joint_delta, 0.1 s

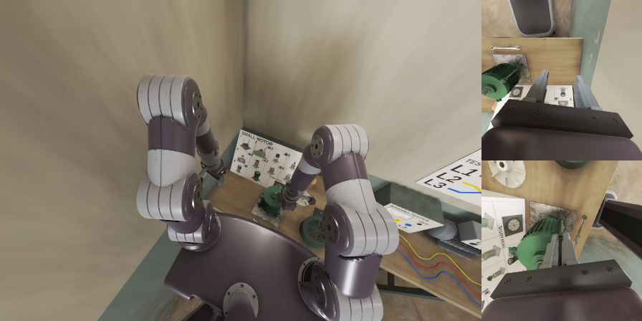R joints -25 40 20 120 -34 0 -48, 326 -64 188, 0 0 -100, -96 -28 0, 9. L joints 18 3 34 128 0 15 -34, 284 264 298, 0 0 -100, 28 96 0, 50. Torso joints 907. Base. Camera 9 28 952, 52 22 -83, 38 -92 0

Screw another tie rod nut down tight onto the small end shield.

R499494509496635501636491 B500500500
